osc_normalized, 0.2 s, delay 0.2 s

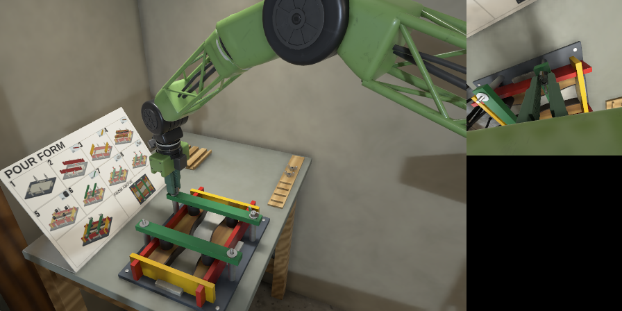R 1092 171 103, 0 0 -100, 34 -94 0, 15. Base. Camera 417 516 663, 66 -55 -51, -65 -76 0

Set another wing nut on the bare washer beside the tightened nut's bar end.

[0.000, 0.000, 0.000, 0.000, 0.000, -0.502, 1.00, 0.000, 0.000, 0.000]
